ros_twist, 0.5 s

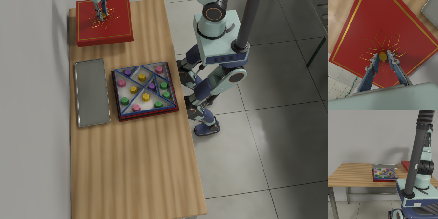R 563 -203 112, 1 0 -100, 61 79 0, 28. Base. Camera 420 1099 1378, -6 -48 -88, -99 15 -1

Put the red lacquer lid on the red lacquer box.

twist: {linear: {x: -0.054, y: 0.214, z: 0.025}, angular: {x: -0.01, y: 0.01, z: 0.04}}
gripper: {position: 0.000}
cmd_vel: {linear: {x: 0.000, y: 0.000}, angular: {z: 0.000}}
